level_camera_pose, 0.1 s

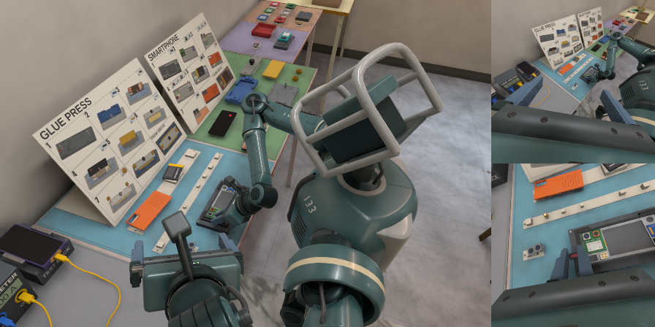R -57 874 706, -64 74 21, 36 5 93, 17. L -76 440 303, -26 50 83, 97 12 23, 110. Base. Camera 932, 2 67 74, 100 -4 0
R486719426436574521536505593017 L481610326474550583597512523110 B500500500

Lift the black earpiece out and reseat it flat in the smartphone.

R490720433435574517533508594015
